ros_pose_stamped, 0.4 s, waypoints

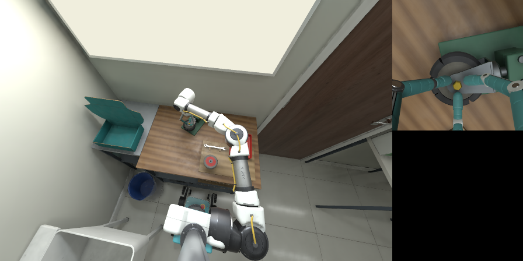R 628 193 101, -1 0 -100, 46 -89 0, 21, tips 0 -17 200, 15 9 200, -14 9 199. Camera 108 14 969, 47 11 -87, 23 -97 0
pose: {position: {x: 0.6281, y: 0.1926, z: 0.1013}, orientation: {x: -0.971, y: -0.238, z: 0.003, w: 0.001}}
gripper: {position: 0.0213}
thumb: {thumb_x: 0.0000, thumb_y: -0.0172, thumb_z: 0.1997}
index: {index_x: 0.0147, index_y: 0.0086, index_z: 0.1995}
middle: {middle_x: -0.0144, middle_y: 0.0088, middle_z: 0.1995}

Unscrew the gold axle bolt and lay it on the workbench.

pose: {position: {x: 0.6284, y: 0.1927, z: 0.1015}, orientation: {x: -0.972, y: -0.234, z: 0.003, w: 0.002}}
gripper: {position: 0.0129}
thumb: {thumb_x: 0.0000, thumb_y: -0.0122, thumb_z: 0.1997}
index: {index_x: 0.0108, index_y: 0.0056, index_z: 0.1995}
middle: {middle_x: -0.0104, middle_y: 0.0058, middle_z: 0.1995}
